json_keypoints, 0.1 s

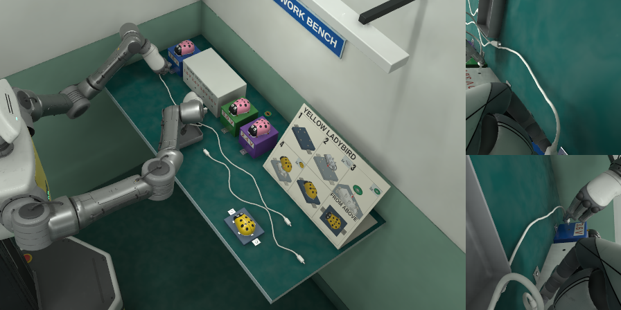R 747 279 48, 63 19 -76, -27 96 2, 0, tips 17 39 134, 18 62 136, 7 48 67, -11 47 60. L 671 549 48, 55 42 -72, -25 91 34, 0, tips 17 -39 134, 17 -62 136, 7 -49 67, -11 -47 60. Base. Camera 276 -1080 1661, 25 55 -80, 94 -34 6
{"right": {"points": [671.9, 255.9, 138.9, 749.7, 269.3, 48.0, 744.3, 288.5, 48.4], "thumb": [16.7, 39.4, 134.4], "index": [18.1, 62.2, 136.0], "middle": [7.0, 48.5, 67.2], "ring": [-10.8, 46.7, 59.6]}, "left": {"points": [605.4, 498.1, 134.7, 668.6, 558.2, 51.6, 673.6, 540.1, 44.7], "thumb": [16.7, -39.4, 133.7], "index": [17.3, -62.5, 135.7], "middle": [7.1, -48.7, 67.2], "ring": [-11.1, -47.1, 60.1]}, "base": [0.0, 0.0, 0.000]}

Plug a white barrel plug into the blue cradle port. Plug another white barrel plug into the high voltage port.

{"right": {"thumb": [17.9, 53.6, 130.1], "index": [19.9, 47.4, 130.8], "middle": [7.0, 48.3, 67.7], "ring": [-10.8, 46.6, 60.1]}, "left": {"points": [605.3, 498.2, 134.7, 668.5, 558.3, 51.6, 673.5, 540.1, 44.8], "thumb": [20.7, -50.4, 129.7], "index": [19.1, -49.5, 131.1], "middle": [7.0, -48.2, 67.7], "ring": [-11.1, -46.5, 60.2]}}
